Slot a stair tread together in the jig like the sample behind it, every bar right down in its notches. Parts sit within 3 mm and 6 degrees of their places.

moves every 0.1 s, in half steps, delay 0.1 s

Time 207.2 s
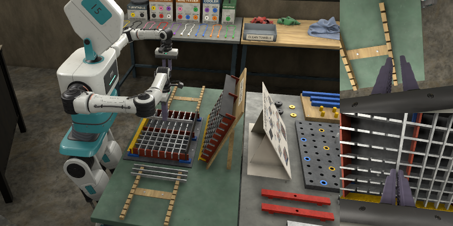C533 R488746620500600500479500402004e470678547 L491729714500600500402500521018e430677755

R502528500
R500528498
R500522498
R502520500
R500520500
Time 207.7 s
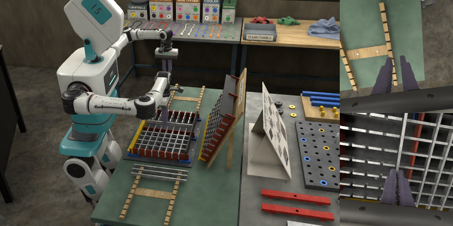C533 R488752620500600499479499402004e470681547 L491729714500600500402500521018e430677755

R500520500
R500520500
R500512500
hold
hold
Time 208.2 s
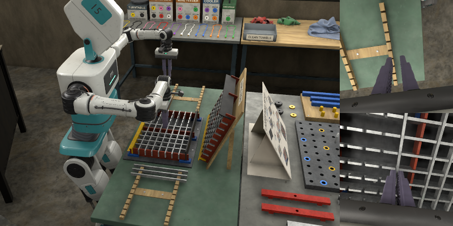C533 R488757620500600499479499402005e470683548 L491729714500600500402500521018e430677755

R500502500500500500513
hold
hold
hold
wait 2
R500488500
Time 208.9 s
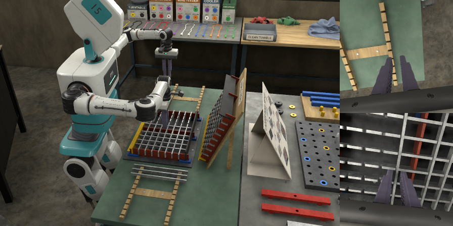C533 R488757620500600499479499402018e470684548 L491729714500600500402500521018e430677755

R500466500
R497454484
R495454458e493470456
R491466428e481474429
R488482409 Le500502500
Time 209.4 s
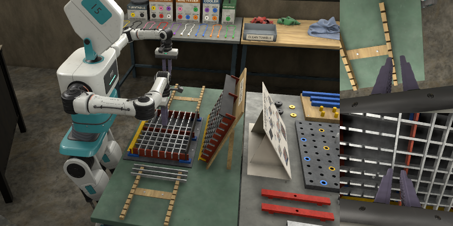C533 R487748616500600499479499402018e469679543 L491729714500600500402500521018e430677755

R485494399
R485498395
R485504393
R485502395
R485500395
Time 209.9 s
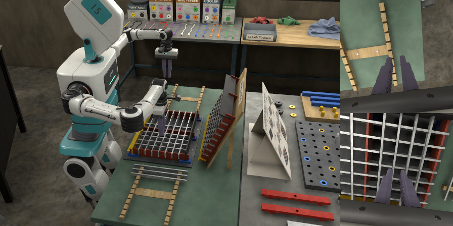C533 R483746585500600500479500402018e455677513 L491729714500600500402500521018e430677755

R485500395
R487500395
R487500395
R485500395
R485502395
